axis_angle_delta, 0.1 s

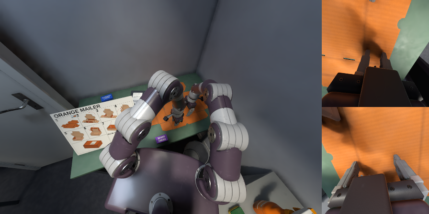R 527 -82 797, -9 15 -98, 86 51 0, 93. L 398 -15 800, 1 0 -100, -86 -51 -1, 30. Base. Head 12 54. Camera 10 14 1514, 57 12 -81, 20 -98 0

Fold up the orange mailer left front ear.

right position: -0.2 0.0 -1.1; rotation: 0.17 0.98 -0.14 0.7; gripper: 9.4
left position: 0.0 0.2 1.7; rotation: 0.14 0.99 0.01 0.1
base: 0.0 0.0 0.0
